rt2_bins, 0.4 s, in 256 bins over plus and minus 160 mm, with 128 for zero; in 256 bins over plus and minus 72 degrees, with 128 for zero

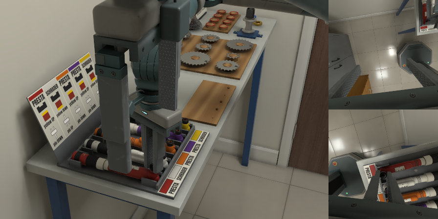R 493 180 913, 0 0 -100, 93 -38 0, 19. L 360 500 1252, 0 0 -100, 0 -100 0, 128. Base. Camera 180 886 1542, 32 -79 -53, -92 -38 1

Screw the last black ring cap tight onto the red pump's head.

0 128 128 127 128 127 113 230 128 128 128 128 128 128 0 128 128 128
